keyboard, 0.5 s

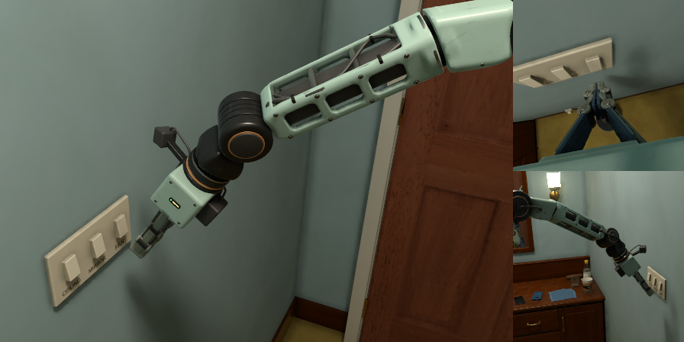R -151 479 657, -53 82 22, 39 0 92, 0. Camera 1617, 2 46 89, 100 -5 0

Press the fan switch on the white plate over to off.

> a9 r13 w10
